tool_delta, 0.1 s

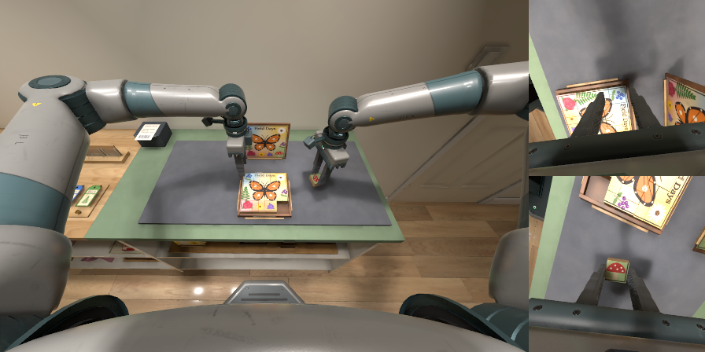R 198 515 395, 0 100 1, -24 -1 97, 42. L -83 503 431, 0 100 0, 1 0 100, 48. Base. Head 0 52. Camera 607, 0 79 61, 100 0 0

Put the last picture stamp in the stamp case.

R538484496500500554490 L516499482 B500500500
